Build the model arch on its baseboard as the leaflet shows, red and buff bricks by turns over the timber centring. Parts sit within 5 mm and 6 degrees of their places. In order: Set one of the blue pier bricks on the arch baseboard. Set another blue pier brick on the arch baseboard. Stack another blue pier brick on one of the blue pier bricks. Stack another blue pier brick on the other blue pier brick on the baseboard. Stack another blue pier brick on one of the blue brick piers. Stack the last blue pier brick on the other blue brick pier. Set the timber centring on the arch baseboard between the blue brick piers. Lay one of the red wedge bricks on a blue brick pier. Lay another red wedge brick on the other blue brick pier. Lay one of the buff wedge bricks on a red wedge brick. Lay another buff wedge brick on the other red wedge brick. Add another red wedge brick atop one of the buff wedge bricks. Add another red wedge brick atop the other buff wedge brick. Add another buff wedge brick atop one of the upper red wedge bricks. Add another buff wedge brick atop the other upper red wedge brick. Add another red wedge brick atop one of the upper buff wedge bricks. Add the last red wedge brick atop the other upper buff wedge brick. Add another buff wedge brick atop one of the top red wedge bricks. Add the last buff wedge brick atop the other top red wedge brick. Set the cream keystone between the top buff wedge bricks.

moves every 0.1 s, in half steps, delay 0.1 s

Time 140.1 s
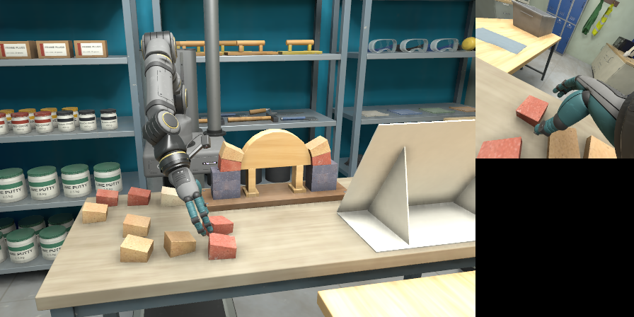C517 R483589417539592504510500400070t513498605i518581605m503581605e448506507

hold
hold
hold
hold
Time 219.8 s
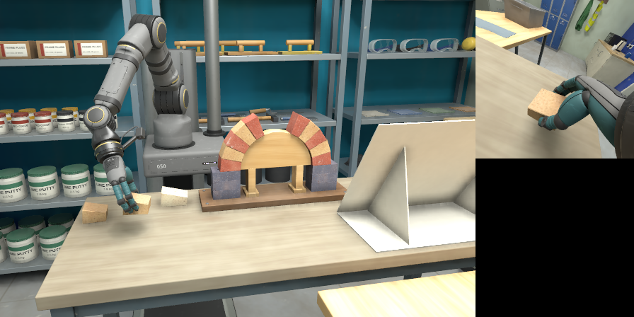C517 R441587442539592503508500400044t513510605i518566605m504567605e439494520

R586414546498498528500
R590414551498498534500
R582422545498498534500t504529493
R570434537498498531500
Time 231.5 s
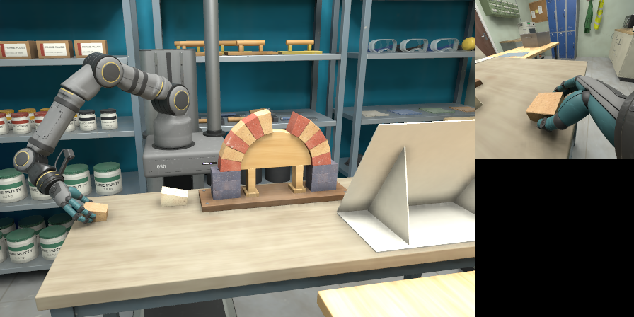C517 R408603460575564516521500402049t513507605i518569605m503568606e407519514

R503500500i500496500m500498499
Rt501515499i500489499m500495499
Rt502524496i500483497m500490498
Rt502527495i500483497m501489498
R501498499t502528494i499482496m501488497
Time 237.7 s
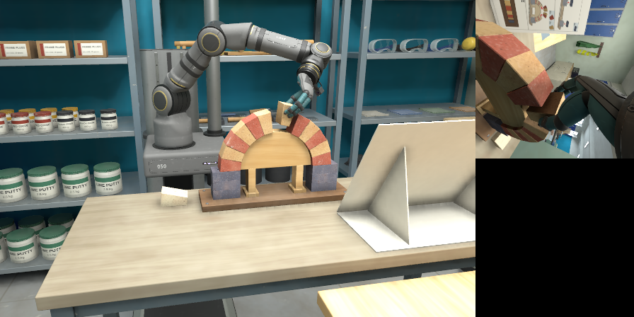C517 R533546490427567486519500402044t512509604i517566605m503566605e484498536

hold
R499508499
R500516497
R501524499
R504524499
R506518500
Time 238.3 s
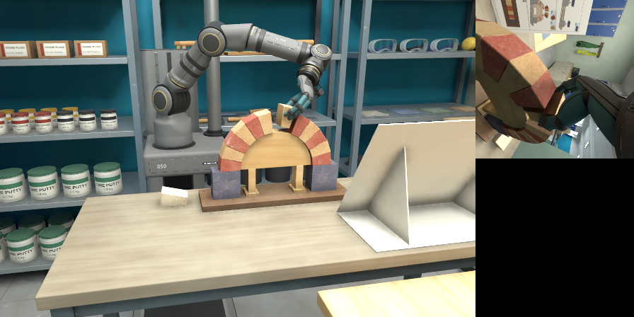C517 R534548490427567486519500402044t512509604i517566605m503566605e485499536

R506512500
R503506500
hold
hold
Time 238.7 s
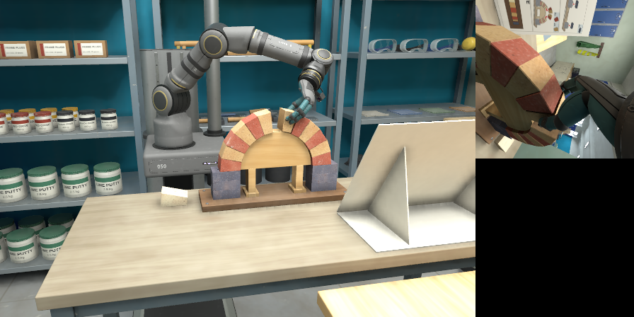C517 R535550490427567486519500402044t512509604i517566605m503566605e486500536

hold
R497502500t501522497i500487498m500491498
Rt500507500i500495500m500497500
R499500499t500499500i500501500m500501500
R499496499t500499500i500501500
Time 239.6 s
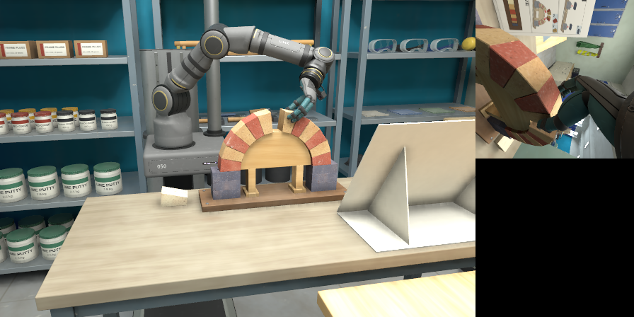C517 R536548491428567486519500402050t513506604i518569605m503569606e486500536

R500432477501500496500i500510500m500511500
R462436453503500489500i500507500
R422450428504500476500t500499500
R398468416506502462500e385426495
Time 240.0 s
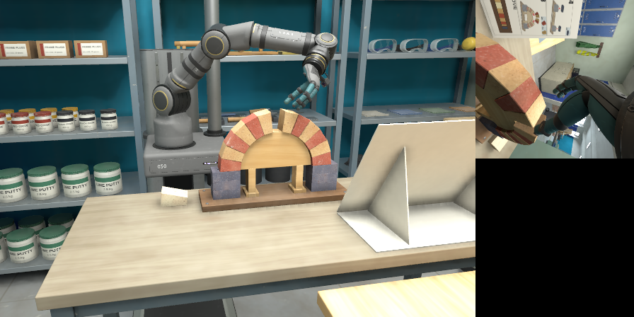C517 R535538486431571487519500402070t512497604i518580605m503581606e484498536

R387484416509502453500e373424508
R382496417509502447500
R380504426509502447500
R377512432509504445500
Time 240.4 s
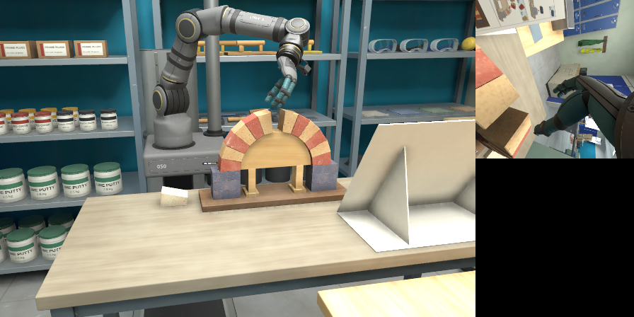C517 R519537473450586491518500402070t512498605i518581605m503581606e465487538

R374518440509504445500
R372526449509504445500
R370534459509502445500
R371540470509502445500
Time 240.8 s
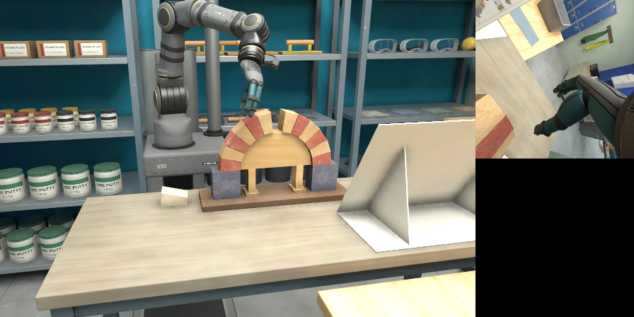C517 R503540466472596496517501401070t512498605i518581605m503581606e455483546

R372546480509504445500
R375550488507504446500
R384550497506504450500
R394548501505504455500
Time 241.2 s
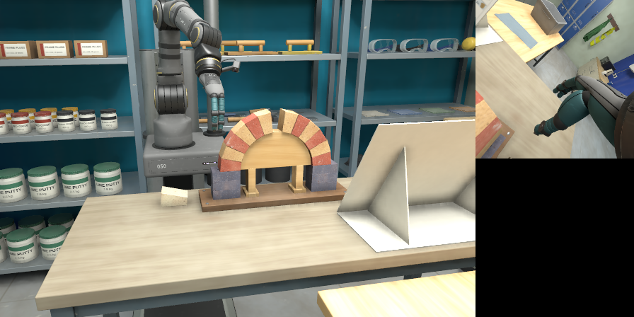C517 R483549463503600502516501401070t512498605i518581605m503581606e448481558

R405546506503504459500
R414546509503504462500
R420548514505502463500
R421550519505502463500
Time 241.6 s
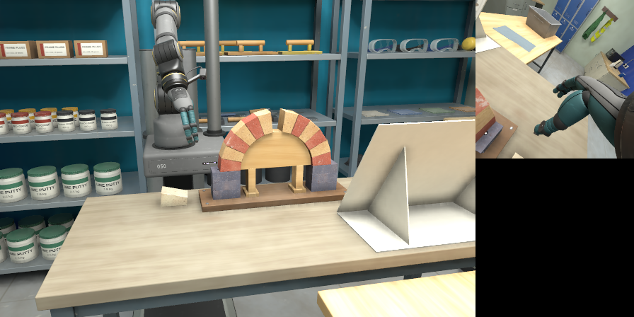C517 R470556465524597504515501401070t512498605i518581605m503581606e445481560

R417556523506502459500
R411562529506502456500
R404568533505502452500
R399574536505502449500
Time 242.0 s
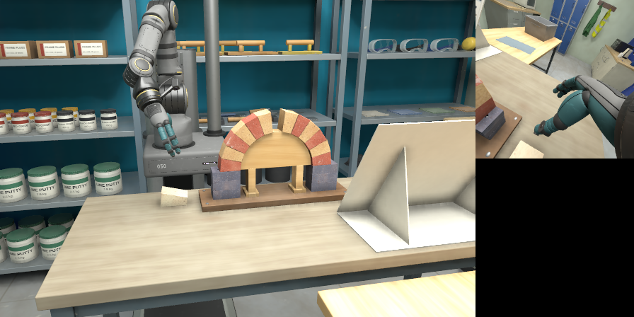C517 R460564468541591508514502401070t512498605i518581605m503581606e443481557

R397578537503504448500
R399584539503504448500
R403592543503504450500
R412598546502504458500
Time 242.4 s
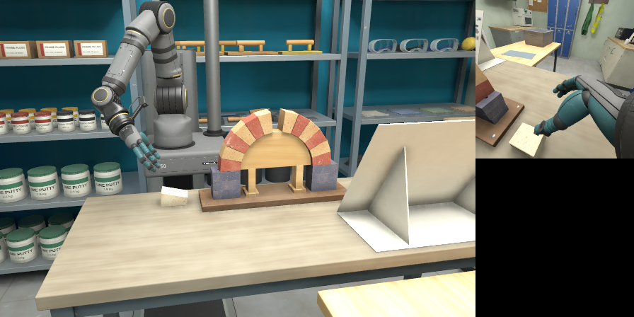C517 R444577475566574509513501401070t512498605i518581605m503581606e441485536

R439592541502502469500
R468576533
R496552521
R509532511
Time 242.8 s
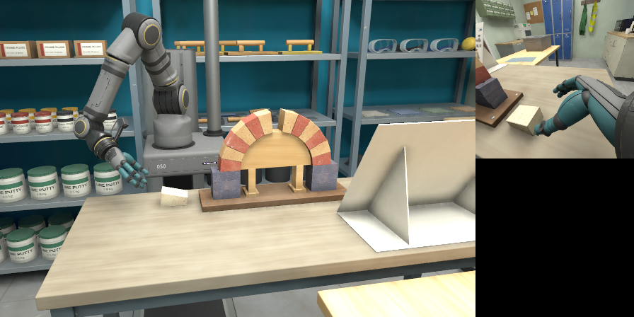C517 R437589480576565509512500401070t512498605i518581605m503581606e434495520

R511518505
hold
hold
R500500500
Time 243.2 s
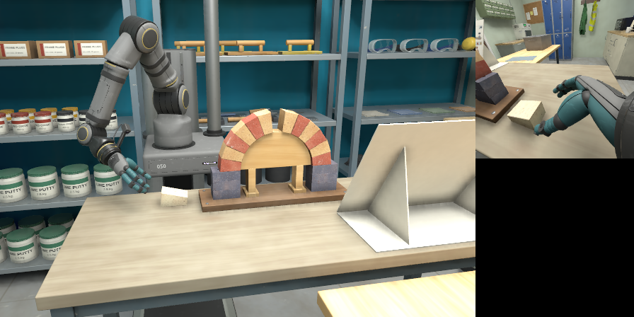C517 R438591481576564509512500401070t512498605i518581605m503581606e433496519

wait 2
R514510500t500505500i500496500m500495500
R531522502
R555540506i500496500
R571552507t500504500i500496500m500495500
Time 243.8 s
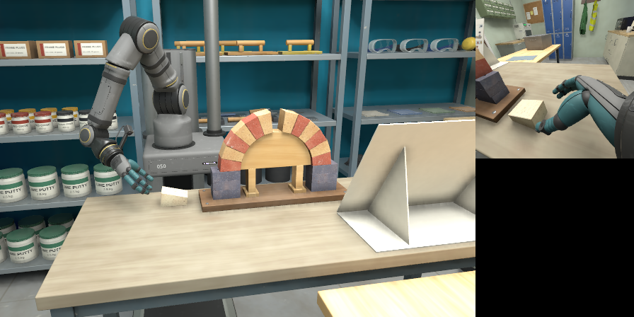C517 R441592481576564509512500401062t513502605i518577605m503577606e433496519

R572552508t500504500i500496500m500495500
R564546506t500504500i500496500m500495500
R547534506t500504500i500496500m500495500
R533524504t500504500i500496500m500495500
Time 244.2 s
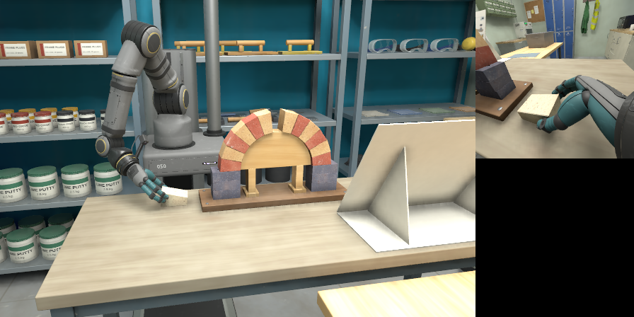C517 R451600482576564509512500401053t513506605i517573605m503571606e435499515

R520514502t500504500i500495500m500495500
Rt500504500i500495500m500500499
Rt500499500i500499500m500501500
Rt500510499i500495499m500496499
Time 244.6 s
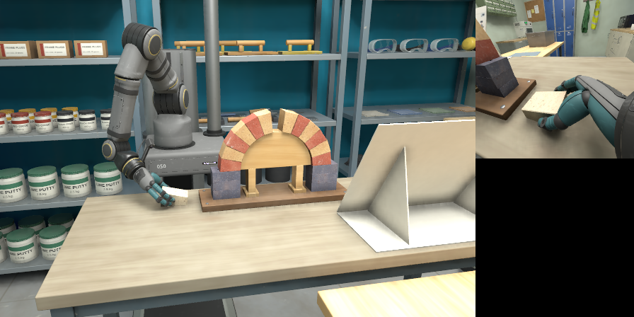C517 R454602483576564509512500401048t513509605i517569605m503569605e436500513

Rt501520497i500488499m500491499
R500500500t502528494i500483497m501489498
Ri500483497
R500498500t502528494i499481497m500488498
R500488500
R500474500
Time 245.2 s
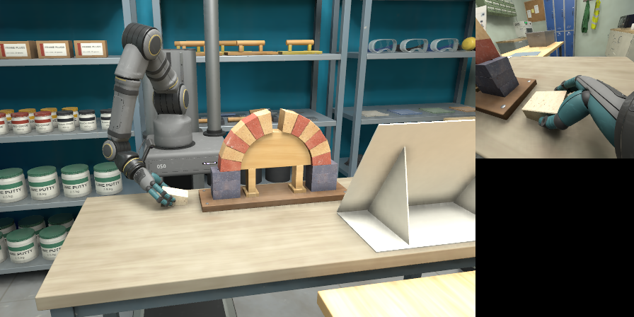C517 R454602483576564509512500401044t512511604i518567605m503568605e436500513

R500454500
R499438499
R499434499
R499442499
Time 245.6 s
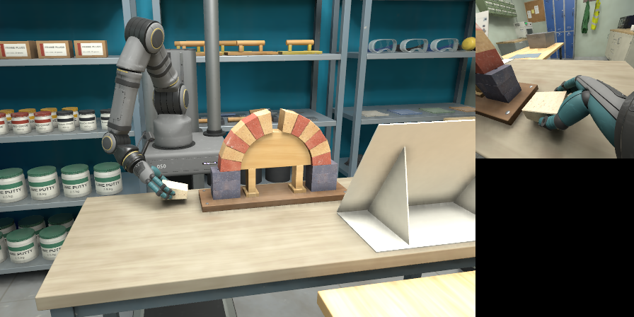C517 R454596483576565509512500401044t512510605i517567606m503567606e437496517

R500460500
R499476499
hold
hold
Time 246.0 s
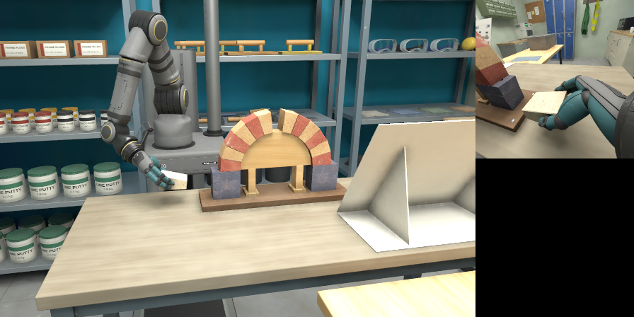C517 R454590483576565509512500401044t512510605i517567606m503567606e438491524

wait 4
R501500499
hold
hold
hold
R500500500
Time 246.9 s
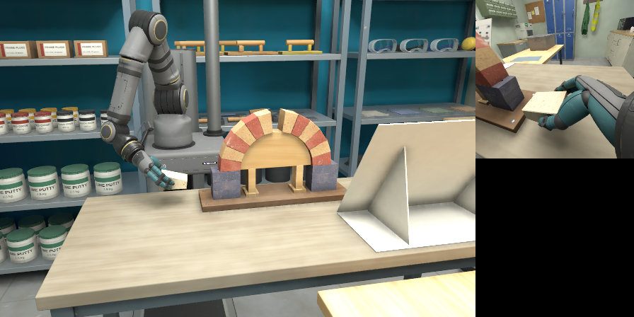C517 R454590483576564509512500401044t512510605i517567606m503567606e439491524

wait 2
R507484490
R517466480
R535438458499500507500
R553416442498500517500
R565400427498500531500
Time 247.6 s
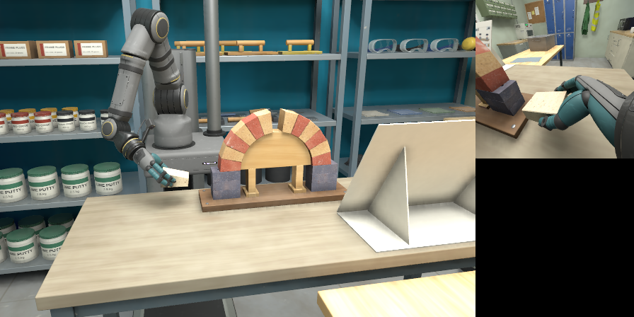C517 R456587481576565509512500401044t512510605i517567606m503567606e440489528

R575392419497498541500
R578392416494498547500
R576394415491500550500
R571400421491500547500
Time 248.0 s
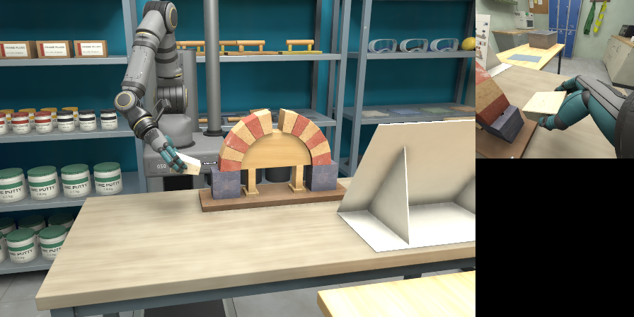C517 R466573470563577510514502401044t512510605i517567606m503567606e445482544

R565406427491500544500
R561414434492500540500
R560420441492500537500
R561424445492500537500
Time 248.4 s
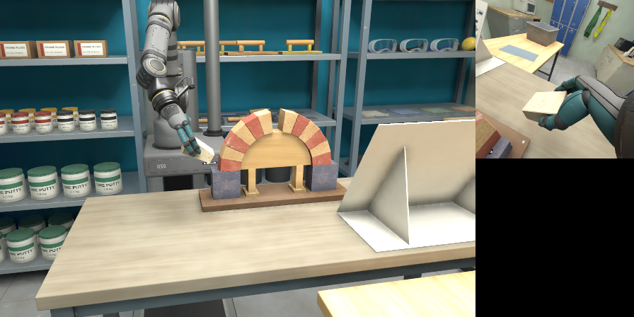C517 R476559459542590507514502401044t512510605i517567606m503567606e446481550

R565422449492500537500
R577416452494500541500
R587408456492500545500
R600404471491502550500
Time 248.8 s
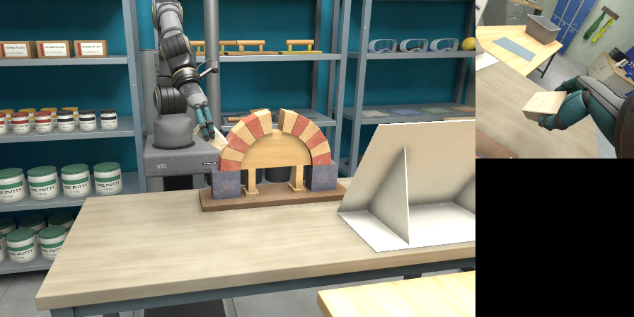C517 R487547450521598505515501401044t512510605i517567606m503567606e450482546

R609404491491502553500
R614412526490502554500
R614426557490500554500
R605448590490500554500
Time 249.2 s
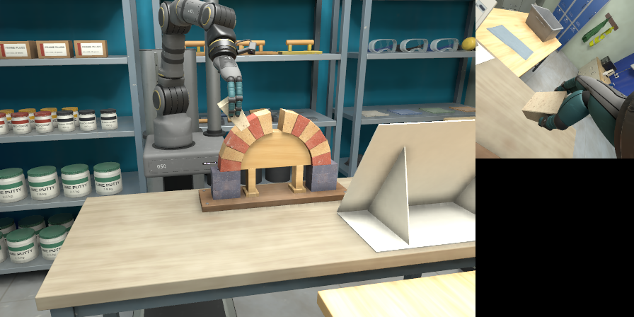C517 R502533449494600501515502401044t512510605i517567606m503567606e459484542

R593468611491500555500
R583484627491498555500
R575496633493498554500
R571504634492498548500
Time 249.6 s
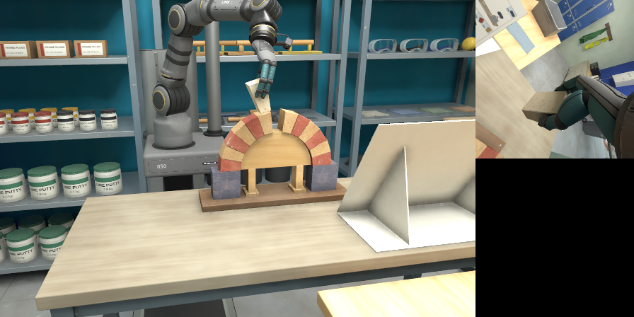C517 R516528465467594496515501401044t513510605i517567606m503567606e466486544

R563510630494500541500
R553516609496500530500
R538518584
R522520552
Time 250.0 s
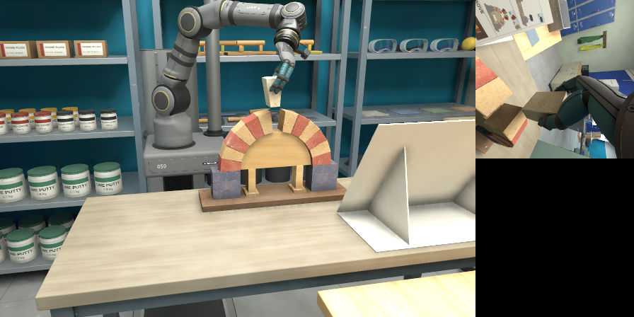C517 R524529482450586492515500401044t513510605i517567606m503567606e471487546

R510520527
R503514511
hold
hold
